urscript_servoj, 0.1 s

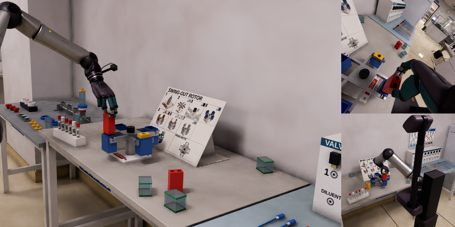R joints -45 51 -44 85 -6 58 108, 589 40 210, 9 0 -100, 0 -100 0, 41, tips 15 18 124, 24 74 125, 7 74 125, -10 43 56, -22 42 51. Torso joints 754. Base. Camera -146 -1378 589, 58 78 -23, 81 -59 3
servoj([-0.7879, 0.8907, -0.7668, 1.4769, -0.0963, 1.0108, 1.8797])
rq_move(146)
set_thumb([0.015, 0.018, 0.124])
set_index([0.024, 0.074, 0.125])
set_middle([0.007, 0.074, 0.125])
set_ring([-0.010, 0.043, 0.056])
set_little([-0.022, 0.042, 0.051])
set_torso([0.754])
set_base([0.000, 0.000, 0.0000])

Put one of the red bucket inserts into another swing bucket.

servoj([-0.7810, 0.9317, -0.7526, 1.4838, -0.0840, 0.9718, 1.8979])
rq_move(186)
set_thumb([0.017, 0.044, 0.118])
set_index([0.023, 0.061, 0.123])
set_middle([0.006, 0.062, 0.121])
set_little([-0.021, 0.041, 0.051])
set_base([0.000, 0.000, -0.0002])
